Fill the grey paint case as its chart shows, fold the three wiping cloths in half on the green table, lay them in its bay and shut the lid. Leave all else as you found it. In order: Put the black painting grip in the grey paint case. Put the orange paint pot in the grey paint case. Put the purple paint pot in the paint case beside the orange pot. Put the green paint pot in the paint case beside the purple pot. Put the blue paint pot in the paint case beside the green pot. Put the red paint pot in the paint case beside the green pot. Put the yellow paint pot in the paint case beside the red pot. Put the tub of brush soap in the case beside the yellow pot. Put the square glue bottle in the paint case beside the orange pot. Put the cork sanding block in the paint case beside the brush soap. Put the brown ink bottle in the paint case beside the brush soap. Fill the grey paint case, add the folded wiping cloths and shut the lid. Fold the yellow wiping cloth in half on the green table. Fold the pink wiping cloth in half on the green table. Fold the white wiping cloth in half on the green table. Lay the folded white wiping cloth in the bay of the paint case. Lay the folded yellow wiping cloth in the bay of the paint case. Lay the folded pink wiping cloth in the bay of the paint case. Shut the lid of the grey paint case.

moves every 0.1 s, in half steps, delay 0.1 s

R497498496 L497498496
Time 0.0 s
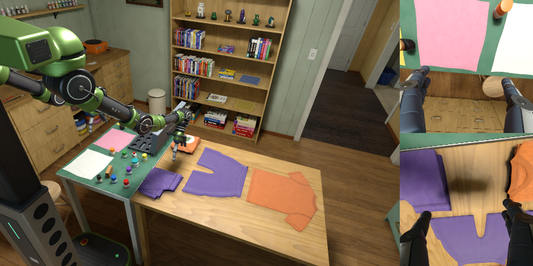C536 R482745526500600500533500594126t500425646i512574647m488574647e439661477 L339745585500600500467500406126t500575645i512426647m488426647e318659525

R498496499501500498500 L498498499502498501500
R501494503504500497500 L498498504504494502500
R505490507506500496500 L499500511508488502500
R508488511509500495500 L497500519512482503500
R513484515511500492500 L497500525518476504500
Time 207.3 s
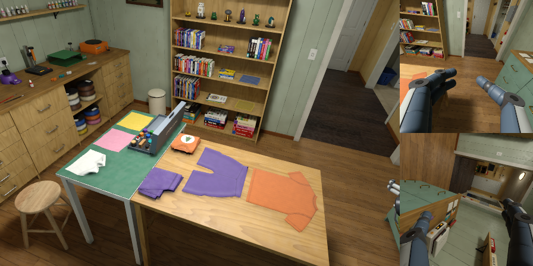C536 R854700420529531590476411539126t500425646i512574647m488574647e811721310 L739698433528534590596500471036t500527646i512474647m488474647e696725313

B557500500
B559500500
B560501500
B561501500
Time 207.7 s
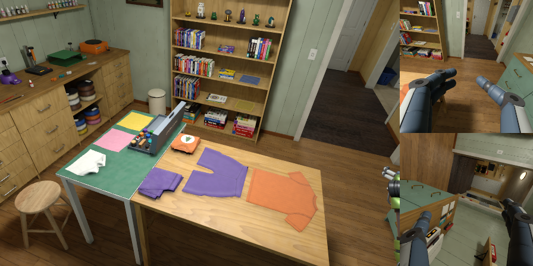C536 R862700442529531590475411539126t500425646i512574647m488574647e818721332 L746698455528534590596500471036t500527646i512474647m488474647e704725334

B563500500
B565500501
B566500501
B567500500
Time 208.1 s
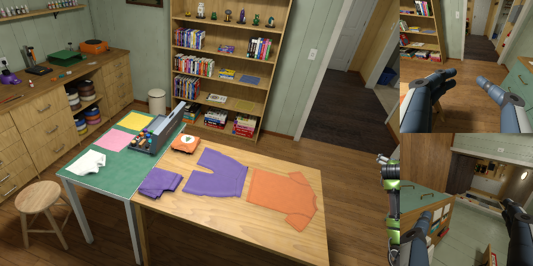C536 R870700466529531590475411539126t500425646i512574647m488574647e826721356 L755698479527534590596500471036t500527646i512474647m488474647e712725358

B568500500
B569500500
B569500500
B570500500
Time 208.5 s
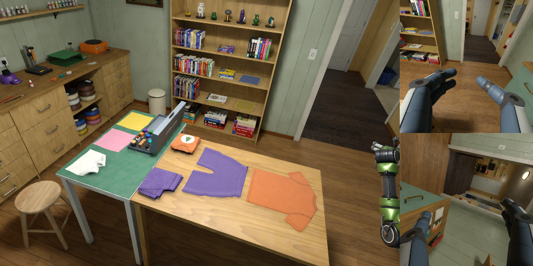C536 R879700493529531590475411539126t500425646i512574647m488574647e836721382 L764698506527534590596500471036t500527646i512474647m488474647e721725385

B571500500
B571500501
B571500500
B571500500
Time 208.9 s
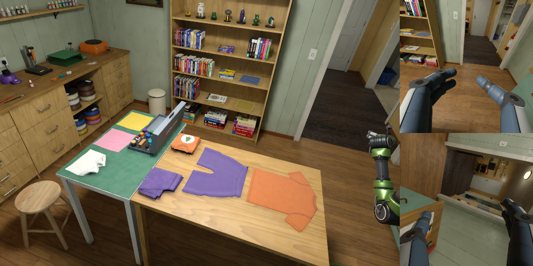C536 R889700520529531590475411539126t500425646i512574647m488574647e845721410 L773698533527534590596500471036t500527646i512474647m488474647e731725412

B571500500
B570500501
B570500500
B569500500
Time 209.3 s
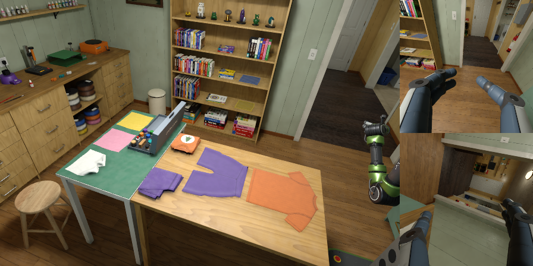C536 R897700544529531590475411539126t500425646i512574647m488574647e854721437 L782698557527534590596500471036t500527646i512474647m488474647e740725439

B569500500
B568500501
B567500500
B565500500
